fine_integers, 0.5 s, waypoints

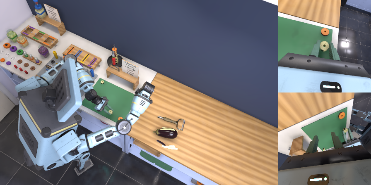R 611 -204 180, -26 26 -93, -94 -30 18, 44. L 426 -122 69, 30 -71 -64, -92 -39 0, 29. Base. Camera 100 -737 1612, 35 34 -87, 77 -64 5
61102,-20397,18003,-24196,18274,5723,4408,42572,-12203,6938,20737,-13732,9636,2888,0,0,0

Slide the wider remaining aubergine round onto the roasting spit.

61072,-20387,18041,-24199,18277,5716,4408,51837,3760,15826,22444,-11761,10399,2347,-6,1,0
